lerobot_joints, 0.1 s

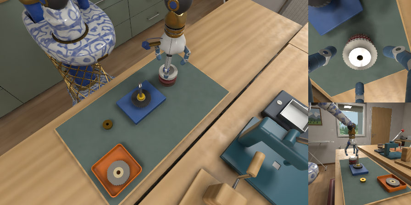R joints -22 30 -2 96 1 53 -102, 515 167 908, 1 0 -100, -52 86 0, 90, tips 0 -52 146, 46 27 146, -46 27 146. Torso joints 490. Base. Camera 786 -190 1411, -33 35 -88, 69 72 2
{"j1.pos": -22.0, "j2.pos": 30.3, "j3.pos": -2.2, "j4.pos": 96.1, "j5.pos": 1.2, "j6.pos": 53.2, "j7.pos": -101.7, "grip.pos": 63, "thumb_x.pos": 0.0, "thumb_y.pos": -52.4, "thumb_z.pos": 146.4, "index_x.pos": 45.6, "index_y.pos": 26.5, "index_z.pos": 146.4, "middle_x.pos": -46.0, "middle_y.pos": 26.7, "middle_z.pos": 146.1, "t1.pos": 489.8, "forward.pos": 0.0, "left.pos": 0.0, "turn_left.pos": 0.0}

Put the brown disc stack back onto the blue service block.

{"j1.pos": -21.9, "j2.pos": 30.7, "j3.pos": -2.2, "j4.pos": 96.4, "j5.pos": 1.2, "j6.pos": 52.5, "j7.pos": -101.7, "grip.pos": 64, "thumb_x.pos": 0.0, "thumb_y.pos": -52.2, "thumb_z.pos": 146.4, "index_x.pos": 45.5, "index_y.pos": 26.6, "index_z.pos": 146.3, "middle_x.pos": -46.0, "middle_y.pos": 26.8, "middle_z.pos": 146.0, "t1.pos": 489.7, "forward.pos": 0.0, "left.pos": 0.0, "turn_left.pos": 0.0}
